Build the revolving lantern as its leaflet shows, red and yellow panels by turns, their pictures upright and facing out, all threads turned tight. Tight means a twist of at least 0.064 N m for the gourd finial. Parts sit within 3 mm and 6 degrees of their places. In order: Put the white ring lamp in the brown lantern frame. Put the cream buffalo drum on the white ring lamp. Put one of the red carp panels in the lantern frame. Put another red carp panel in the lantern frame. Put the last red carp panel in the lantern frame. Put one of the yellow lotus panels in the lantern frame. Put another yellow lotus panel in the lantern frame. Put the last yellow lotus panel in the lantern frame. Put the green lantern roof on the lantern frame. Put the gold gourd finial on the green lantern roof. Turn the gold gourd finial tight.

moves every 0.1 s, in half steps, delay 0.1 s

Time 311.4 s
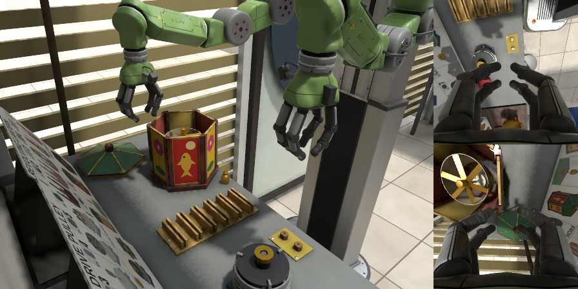C530 R445598468500600500427500431039t518472647i518528647m482528647r482472647e508547512 L540579392500600500588500547015t518515646i518484646m482485647r482515646e590544443

B506442530
B506443530
B505448527
B504455523
B503465518
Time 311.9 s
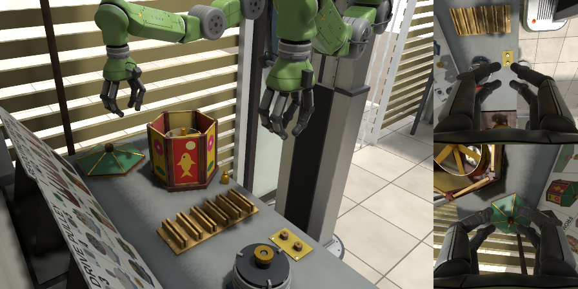C530 R432598475500600500435500424039t518472647i518528647m482528647r482472647e491547525 L535579409500600500583500556015t518515646i518484646m482485647r482515646e579544465

B502475513
B501487507
hold
hold
hold
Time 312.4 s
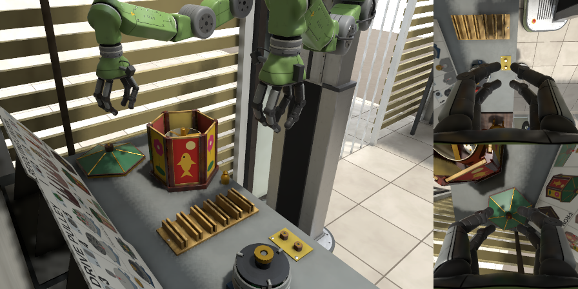C530 R431598475500600500436500423039t518472647i518528647m482528647r482472647e487547527 L534579411500600500582500557015t518515646i518484646m482485647r482515646e576544470

hold
hold
hold
hold
hold
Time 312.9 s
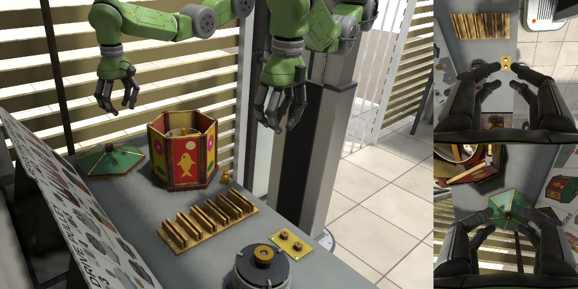C530 R431598475500600500436500423039t518472647i518528647m482528647r482472647e487547528 L534579411500600500582500557015t518515646i518484646m482485647r482515646e576544470

hold
R502500501
R497506505
R490516511500502500500
R477534520500506500500
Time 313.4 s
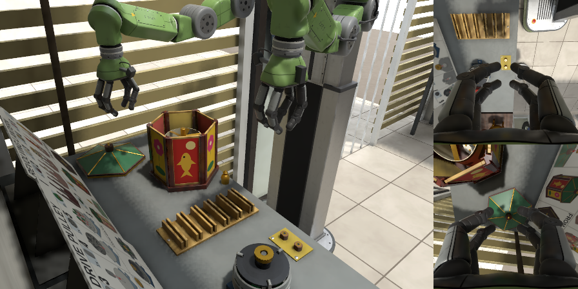C530 R430600476500600501436500424039t518472647i518528647m482528647r482472647e486548528 L535579411500600500582500557015t518515646i518484646m482485647r482515646e576544470

R466552528500508500500
R456570536498510499500
R449580540497512501500
R453576537499510502500
R461562530499508502500
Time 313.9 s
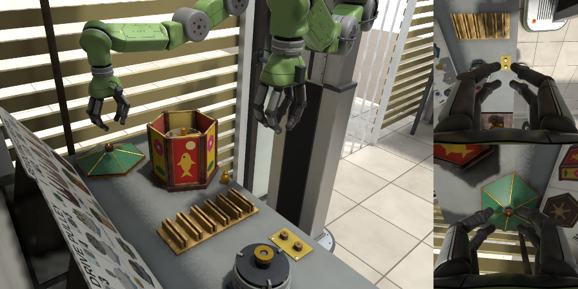C530 R417620485501600501428501430039t518472647i518528647m482528647r482472647e479550530 L534579411500600500582500557015t518515646i518484646m482485647r482515646e576544470

R473544523499506502500
R482528518498504504500
R490518511
R495510506499502502500
R497504505
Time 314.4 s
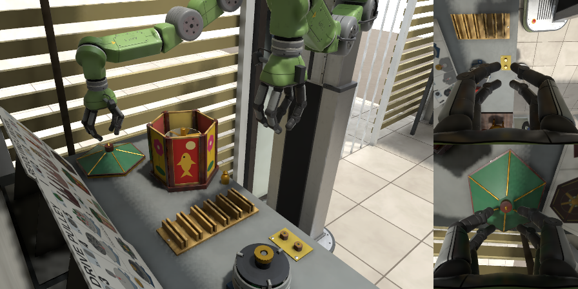C530 R412627488500600500426500432039t518472647i518528647m482528647r482472647e475549531 L534579411500600500582500557015t518515646i518484646m482485647r482515646e576544470

hold
hold
hold
R504498502500494500500
R504498500500486500500
R504498500500472500500
